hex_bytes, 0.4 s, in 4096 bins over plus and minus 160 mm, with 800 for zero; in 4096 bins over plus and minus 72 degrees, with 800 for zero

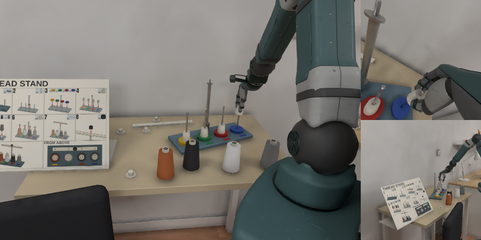R 253 400 947, -9 100 3, 12 -2 99, 20, tips 15 31 124, 24 65 126, 7 66 125. Base. Camera 1309, 1 44 90, 100 -3 0

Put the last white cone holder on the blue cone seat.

7BC7F2A057D0917972F24800800800800800800800800800800800800
